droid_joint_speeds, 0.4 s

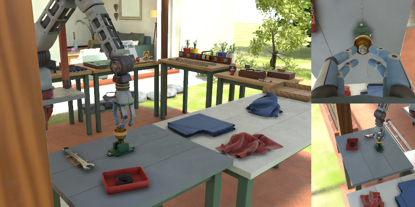R joints -22 39 111 0 30 -153, 672 195 135, 0 0 -100, -100 8 0, 27, tips 18 -21 147, 18 22 147, -18 21 146, -18 -21 146. Torso joints 556. Camera 1692 -491 590, -73 62 -29, 65 76 0

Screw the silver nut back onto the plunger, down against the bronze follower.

[0.01, 0.01, -0.02, 0.00, 0.01, 0.39, 0.89, 0.000, 0.018, 0.000, 0.000, -0.013, 0.000, 0.000, -0.023, 0.000, 0.000, 0.017, 0.000, 0.000]
